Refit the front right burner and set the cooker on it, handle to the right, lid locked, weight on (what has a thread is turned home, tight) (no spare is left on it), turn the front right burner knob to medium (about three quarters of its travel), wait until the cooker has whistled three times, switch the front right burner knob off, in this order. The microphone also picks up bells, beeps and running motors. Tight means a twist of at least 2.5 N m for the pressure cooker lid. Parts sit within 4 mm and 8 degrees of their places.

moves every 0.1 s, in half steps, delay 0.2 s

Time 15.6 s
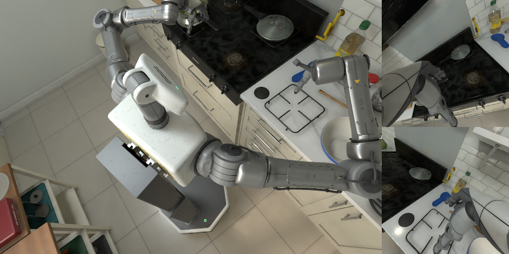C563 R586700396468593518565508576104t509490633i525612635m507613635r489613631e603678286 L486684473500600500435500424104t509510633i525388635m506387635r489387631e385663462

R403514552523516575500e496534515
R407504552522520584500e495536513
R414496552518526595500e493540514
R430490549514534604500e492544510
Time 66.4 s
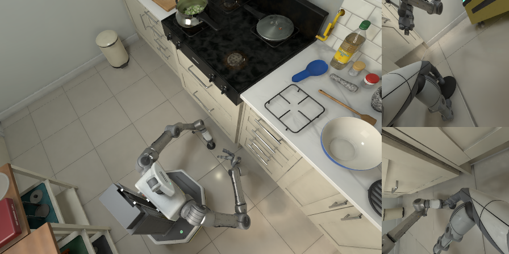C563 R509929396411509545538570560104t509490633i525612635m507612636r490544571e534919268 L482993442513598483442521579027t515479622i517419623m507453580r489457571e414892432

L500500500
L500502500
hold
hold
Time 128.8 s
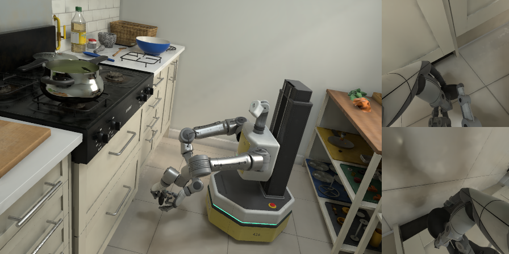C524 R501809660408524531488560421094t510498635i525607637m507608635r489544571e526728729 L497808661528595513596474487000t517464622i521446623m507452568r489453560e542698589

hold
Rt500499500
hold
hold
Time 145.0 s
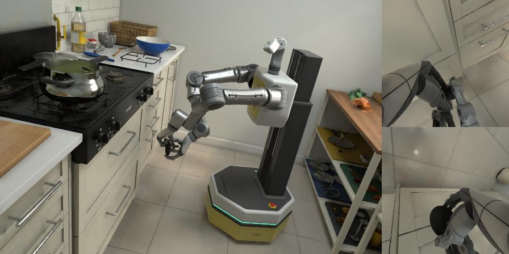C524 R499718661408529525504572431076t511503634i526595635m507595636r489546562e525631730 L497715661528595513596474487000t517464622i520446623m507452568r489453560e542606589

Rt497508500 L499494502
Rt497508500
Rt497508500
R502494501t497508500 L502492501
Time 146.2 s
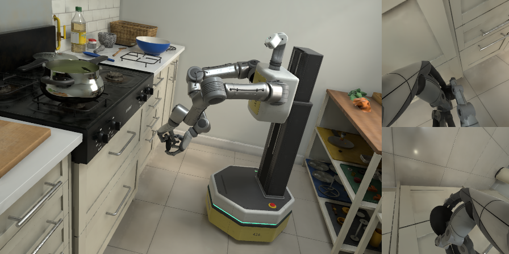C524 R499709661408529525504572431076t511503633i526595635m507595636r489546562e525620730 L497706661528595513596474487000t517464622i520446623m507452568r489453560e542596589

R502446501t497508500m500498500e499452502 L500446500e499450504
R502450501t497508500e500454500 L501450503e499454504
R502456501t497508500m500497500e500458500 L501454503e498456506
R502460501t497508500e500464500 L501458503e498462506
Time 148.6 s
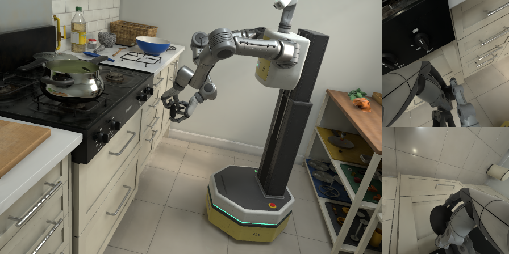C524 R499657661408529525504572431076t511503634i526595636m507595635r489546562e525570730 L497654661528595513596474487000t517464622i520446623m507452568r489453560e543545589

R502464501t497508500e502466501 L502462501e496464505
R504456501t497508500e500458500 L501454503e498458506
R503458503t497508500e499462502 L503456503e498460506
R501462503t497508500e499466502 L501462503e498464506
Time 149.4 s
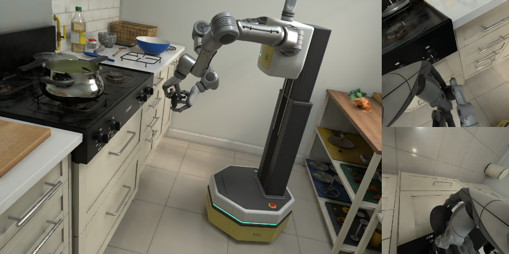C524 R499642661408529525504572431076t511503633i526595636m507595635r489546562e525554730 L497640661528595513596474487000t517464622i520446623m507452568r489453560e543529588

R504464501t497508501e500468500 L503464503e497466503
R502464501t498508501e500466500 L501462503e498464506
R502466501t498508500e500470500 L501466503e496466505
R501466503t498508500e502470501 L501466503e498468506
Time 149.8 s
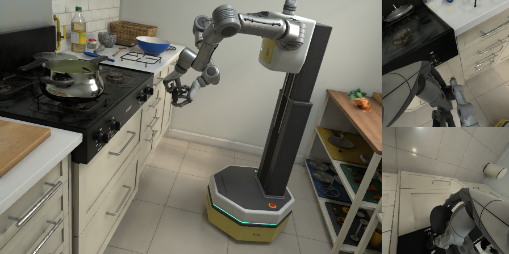C524 R499635661408529525504572431076t511502634i526595636m507595635r489546562e525547730 L497632661528595513596474487000t517464622i520446623m507452568r489453560e543522588

R501466503t498508500e503468499 L501464503e496468505
R504470501t498508500m499497500e503470497 L504468501e496470505
R504478501t498508500e501480498 L504478501e494480504
R504486501t498508500e500488500 L501486503e498488506
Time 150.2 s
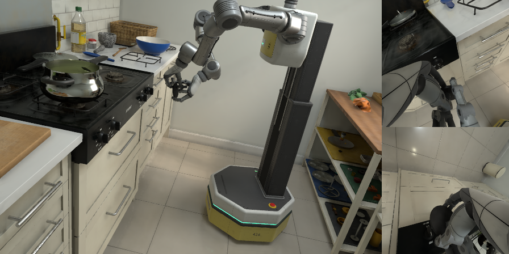C524 R499627661408529525504572431076t511503634i526595636m507595635r489546562e525540730 L497624661528595513596474487000t517464622i520446623m507452568r489453560e542515589

Rt498508500 L501490503e499494504
Rt498508501e500498500 Le498496506
Rt498508501
Rt498508501
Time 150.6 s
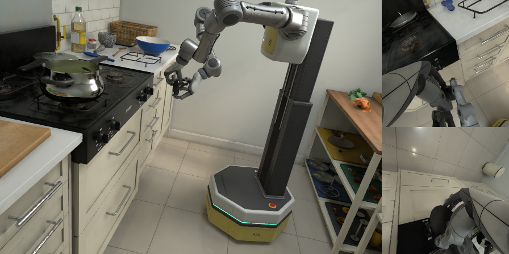C524 R499626661408529525504572431076t511503633i526595636m506595635r489546562e525538730 L497623661528595513596474487000t517464622i520446623m507452568r489453560e542513588

Rt498509500 Lt500495499i501506497
R501496503t498509500
R501480503t498509500 L501480503
R502462501t498508500m501498500 L501460503
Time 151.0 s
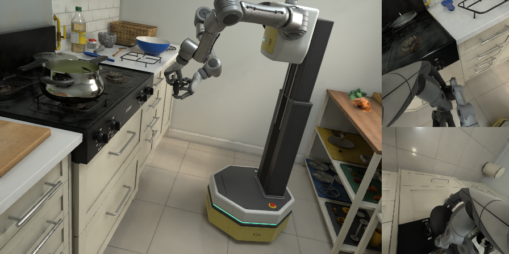C524 R499625661408529525504572431076t511502634i526595636m506595635r489546562e525538730 L497623661528595513596474487000t517464623i520446623m507452568r489453560e542513589

R504450501t498508500 L504450501
R504448501t498508500 L503448503e502456507
R501448503t498507500m500497500 L501448503e504450506
R502450501t498507500 L503448503e503456510
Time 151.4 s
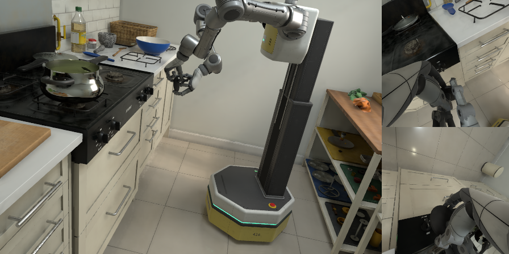C524 R499618661408529525504572431076t511503634i526595636m507595636r489546562e523531732 L497615661528595514596474487000t517464623i520446623m507452568r489453560e544506588

R502450501t498507500 L503450503e506456507
R502450501t498508500 L501448503e508452507
R504450501t498508501 L502448501e508456507
R503448503t498508501 L503448503e508458507
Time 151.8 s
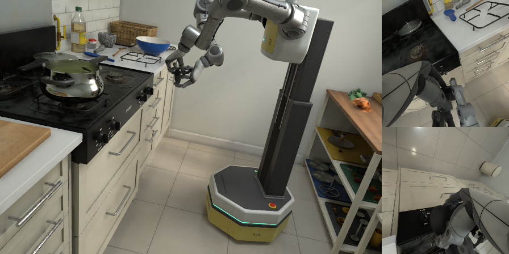C524 R499607661408529525504572431076t511503634i526595636m507595636r489546562e522523733 L497605661528595514596474487000t517464623i520446623m507452568r489453560e546496588

R504450501t498508500 L503450503e509456510
R502454501t498508500 L503452503e509460510
R501468503t498508500 L501466503e505474509
Rt498508500 L501486503e499490508
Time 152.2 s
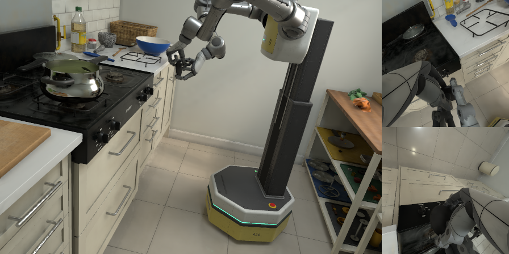C524 R499597661407529525504572431076t511503634i526595636m507595636r489546562e522515734 L497594661528595514596474487000t517464623i520446623m507452568r489453560e548487589

R502498501t498508500 Le497498507
Rt498508500
Rt498508500
Rt498508500 B503501499
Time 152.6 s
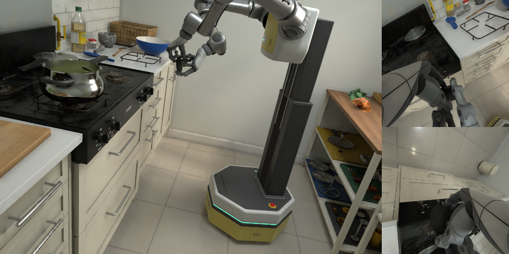C524 R499594661408529525504572431076t511503634i526595636m507595636r489546562e522514734 L497591661528595514596474487000t517464623i520446623m507452568r489453560e549485589

Rt498508500 B509502496
Rt498508500 B516504493
Rt498508501 B523505490
Rt498508501 B530507486
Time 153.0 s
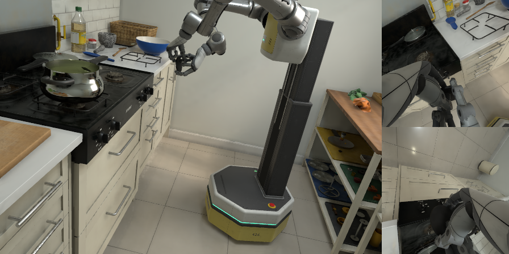C524 R497594661408529525503572431076t511503633i526595636m507595636r489546562e519514735 L495591661528595513596474486000t517464623i520446623m507452568r489453560e544485589

Rt498508500 B536508484
Rt498508500 B541509482
Rt498508500 B545510480
Rt498508500 B547510479
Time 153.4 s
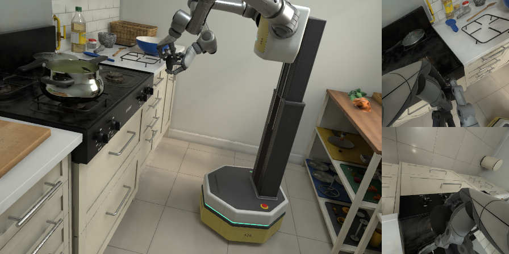C524 R482594663409529529501572431076t511503634i526595636m507595636r489546562e506514736 L480592663529595512595474482000t517464623i520446623m507452568r489453560e524485589

Rt498508500 B548511478
Rt498508500 B549511478
Rt498508500 B549511478
Rt499508501 B548510479
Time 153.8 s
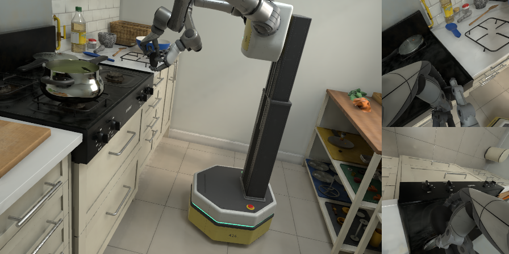C524 R460594668411529535496572431076t511503634i526595636m507595636r489546562e489514739 L458592668529595510593474476000t517464623i520446623m507452568r489453560e497485591

Rt499508501 Lt500494498i501505497 B544510480
Rt499508500 B540509482
Rt499508500 B535508484
Rt499508500i499497500 B529506487
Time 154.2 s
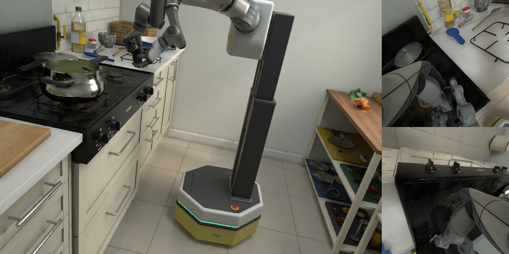C524 R438594673413529541492572431076t511503634i526595636m507595636r489546562e473514742 L436592674530595508592473470000t517464623i520446623m507452568r489453560e472485595

Rt499508500 B522505490
Rt499508500 B516503493
Rt499508500 B509502496
Rt499508500
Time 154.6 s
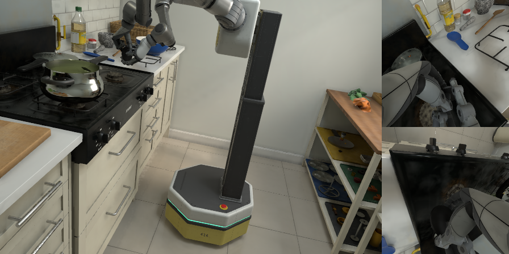C524 R426594678415529544489572432076t511503634i526595636m507595636r489546562e464514745 L424592678530595507590474467000t517464623i520446623m507452568r489453560e459485597

Rt499508501
Rt499508501
Rt499508501
Rt499508500
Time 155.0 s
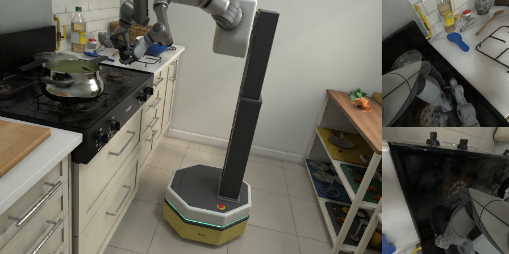C524 R425594678415529544489572432076t511503634i526595636m507595636r489546562e464514745 L423591679530595507590474466000t517464623i520446623m507452568r489453560e458485597

Rt499508500
Rt499508500
Rt499508500
Rt499508500
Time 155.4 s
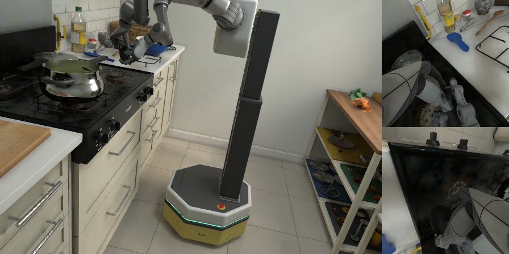C524 R425594678415529544489572432076t511503634i526595636m507595636r489546562e464514745 L423592679530595507590474466000t517464623i520446623m507452568r489453560e458485597

Rt499508500 Lt500494498
Rt499511500i500495500m500496499 Lt500497499i501502499
Rt499512500m500495499r500501499 Lt500499500i500501500
Rt499512500 Lt500501500i500499500
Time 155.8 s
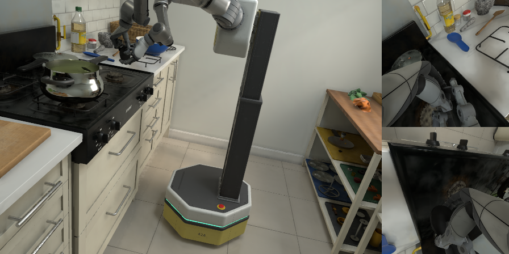C524 R425594678415529544489572432075t511503633i526595636m507595636r489546562e464514745 L423591679530595507590474466000t517465623i520446623m507452568r489453560e458485597

Rt499512500 L504498501
Rt499511500r500500499 Lt500501500i500499500
Rt499511500i499494500 Li500498500
Rt499511500 Lt499504499i499495500m500500501
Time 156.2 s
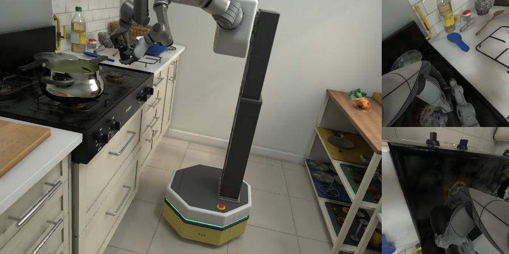C524 R425594678415529544489572432074t511504633i526595635m507595635r489546561e464514745 L423591679530595507590474466002t517467623i520445623m507452568r489453560e458485597

Rt499511500 Lt499505499i498491500m500501506r500502505
Rt499510500 Lt499505499i498491501
Rt498510501 Lt499503499i499494500m500503505r500501506
Rt498510501i499493500 Lm499500506r500501506
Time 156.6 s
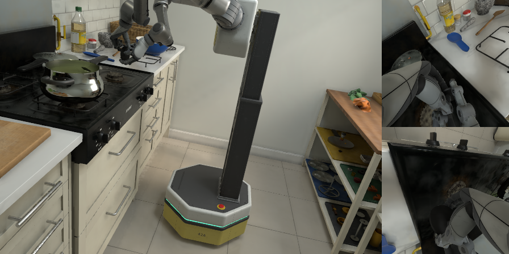C524 R425594678415529544489572432073t511505633i526595635m507593635r489546560e464514745 L423591679530595507590474466010t516471622i519436624m507453573r489455564e458485597

Rt498510500 Lt500501500i500499500r500501505
Rt498510500m500497500 Lm500499504r500501504
Rt498510500
Rt498510500 Lt500500501m500500502
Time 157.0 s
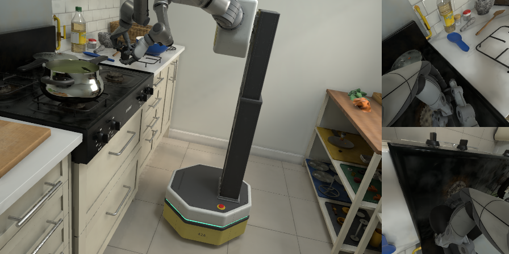C524 R425594678415529544489572432073t511505634i526596635m507593635r489547560e464514745 L423591679530595507590474466012t516471622i518433624m507453579r489456571e458485598

Rt498510500
Rt498510500
Rt498510500
Rt498510500
Rt498510500
Rt498510500
Rt498510500 L506500502
Rt498510500
Rt498510500
Rt498510500
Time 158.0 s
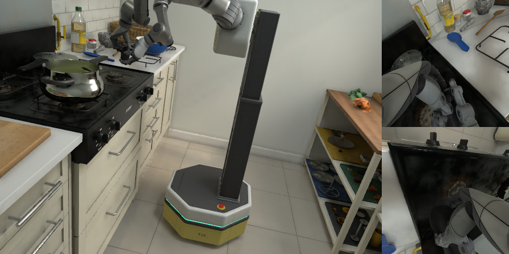C524 R425594678415529544489572432073t511505634i526596635m507593635r489547560e464514745 L424592679530595507590474466011t516470622i518433624m507453580r489456571e458485597

Rt498510500
Rt498510500 L503496503
Rt498510500 L499486502
Rt498510500 L493474502
Rt498510500 L489464500
Rt498510500 L489458500t500499500
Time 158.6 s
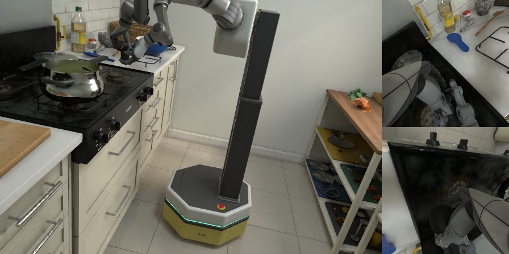C524 R425594678415529544489572432073t511505634i526596635m507593635r489546560e464514745 L422589679530595507590474466011t516471623i518433624m507453580r489456571e458483598

Rt498510500 L487448499
Rt498509500 L487442495t500498500e518458509
Rt498509500 L487442484499504502500t500498500e520460497
Rt498509500m500498500 L490446470500506504500t501498500e523470481
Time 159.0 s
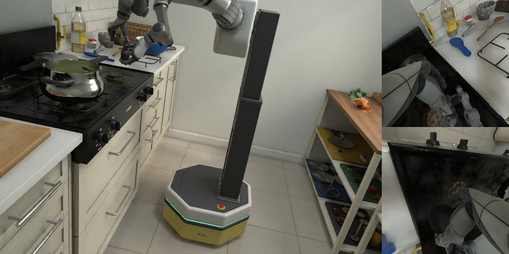C524 R425594678415529544489572432073t511505634i526596635m507593635r489546560e464514745 L419577677530595507590474466010t516470623i518433624m507453580r489456571e462475598

Rt498510500 L500458444500512506500t501497500e530480452
Rt497510500 L509470417500518511500e537490427
R500496494496502494500t497509500 L514478404500522511500t501497500e544508405
R498496488490502487500t497509500 L515482401500524511500e546526400
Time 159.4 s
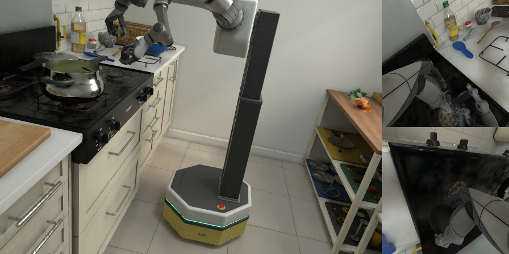C524 R425594678415530544489572432073t511505634i526596635m507593636r489546560e464514745 L418569663524597505588480456007t517467623i518433624m507453580r489456571e470470587

R494494487489502485500t497509500 L515484401500524511500e554520407
R494494489489504485500t497509500 L516484403499522513500
R495494490487504484500t497509500 L516482405499522513500e563524417
R495494490488504482500t497509500 L516482403500522511500
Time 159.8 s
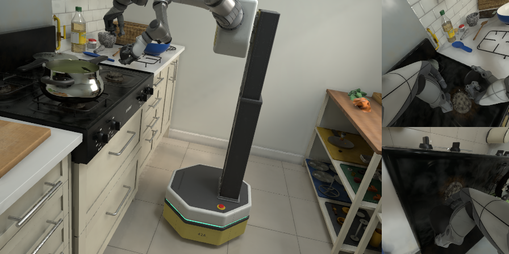C524 R424594675420541544495568427073t511505634i526596635m507593636r489546560e464513747 L420566644517599502581487443006t517465623i518433624m507453580r489456571e482474565

R494494487488504482500t497509500 L515482401500524511500
R494494487489502485500t497509500 L515482401500524511500
R494494487489502485500t497509500 L515482403500522511500
R494496487487504484500t497509500 L515482407500522511500
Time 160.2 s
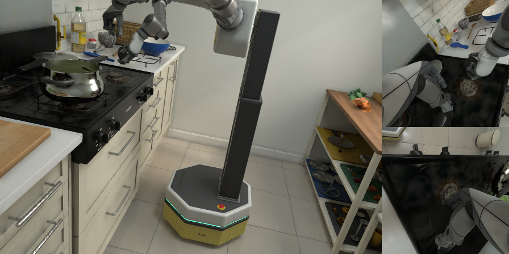C524 R423594672427554541501562421073t511505634i526596635m507593636r489546560e464512749 L423562622508600501571495430005t517465623i518433624m507453580r489456571e499479549

R494494489487504484500t497509500 L512484421498520510500
R495494490489504485500t497509500 L510486442497514507500
R494496489489504485500t497509500 L505492470499508504500
R494496489488502482500t497509500 L503496493
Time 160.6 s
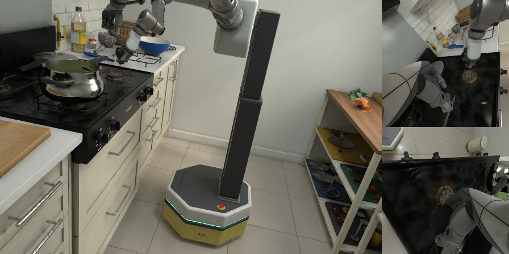C524 R421594668436566538506554416073t511505634i526596635m507593636r489546560e464512750 L425559604500600500561500421005t517465623i518433624m507453580r489456571e512484541

R494496489488502482500t497509500
R494496489487504484500t497509500
R494496487487504484500t497509500
R496496488489502485500t497509500
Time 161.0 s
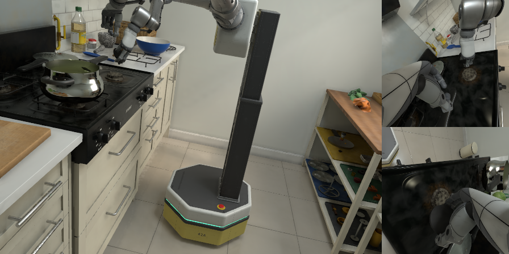C524 R420594665447578532511544411073t511505634i526596635m507593636r489546560e464513750 L425559603500600500560500420005t517465623i518433624m507453580r489456571e513484540

R496494488489502485500t497509500
R494496487489504485500t497509500
R494496489487504484500t497509500
R495496490487504484500t497509500
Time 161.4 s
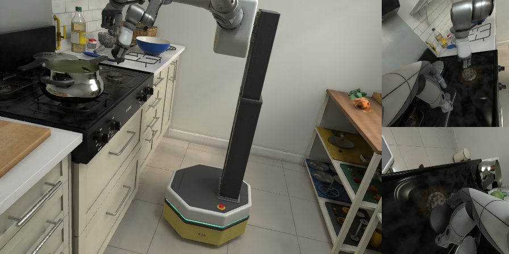C524 R419594662456586527513536408073t511505634i526596635m507593636r489546560e464514749 L425559603500600500560500420005t517465623i518433624m507453580r489456571e513484540

R494494489489504485500t497509500
R494496489489504483500t497509500
R494496487489504483500t497509500
R496496488489502485500t497509500
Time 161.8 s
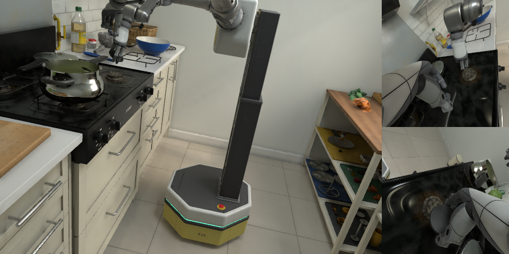C524 R417594658470593520514525404073t511505634i526596635m507593636r489546560e464517748 L425559603500600500560500420005t517465623i518433624m507453580r489456571e513484540

R495496490487502484500t497509500
R493498491487504484500t496509500
R494498489489504485500t496509500
R494496487489504485500t496510500
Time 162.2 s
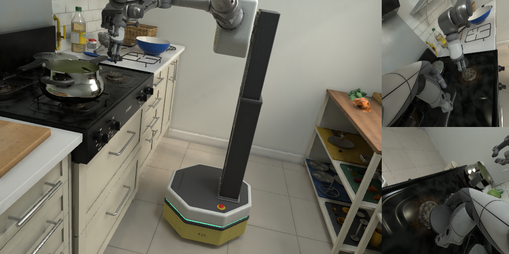C524 R416594655481597513515515402073t511505634i526596635m507593636r489546560e464521747 L425559603500600500560500420005t517465623i518433624m507453580r489456571e513484540

R495496490489504485500t496510500
R495496490489504485500t496510500
R495498490489504485500t496510500
R495498491490502487500t496510500e501516475
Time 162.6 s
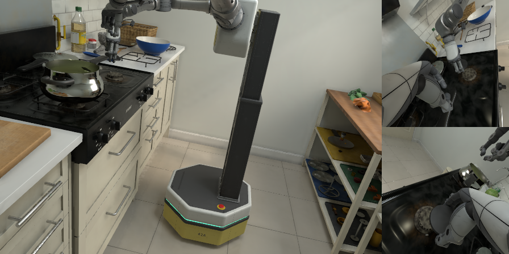C524 R415594652493600505513506401073t511505634i526596635m507593636r489546560e464526744 L425559603500600500560500420005t517465623i518433624m507453580r489456571e513484540

R497498497494502493500t496510500
Rt496510500
R504496501500500500500t496510500
Rt496510500
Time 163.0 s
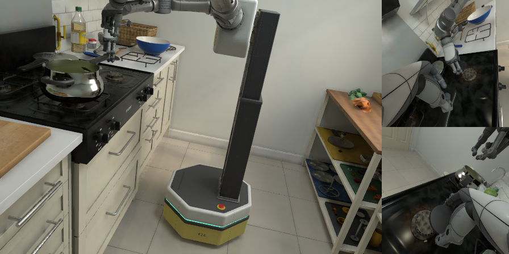C524 R414594650500600500512500401073t511505634i526596635m507593636r489546560e464528741 L425559603500600500560500420005t517465623i518433624m507453580r489456571e513485540

Rt496510500
Rt496510500
Rt496510500
Rt496510500
Rt496510500
Rt496510500
R505496504t496510500
R504496506t496510500
Rt496510500
Rt496510500
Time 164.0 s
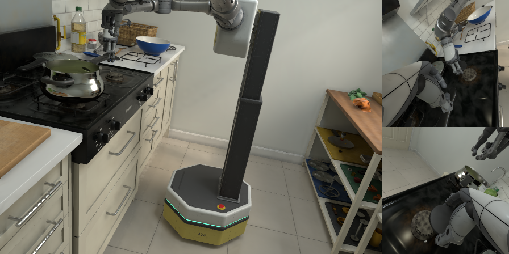C524 R414594651499600500512500401073t511505634i526596635m507593636r489546560e464528741 L425559603500600500560500420005t517465623i518433624m507453580r489456571e513485540

Rt496510500
Rt496510500
R508506501501504503500t496510500
R517522500502510507500t496510500
R522532500500514511500t496510500
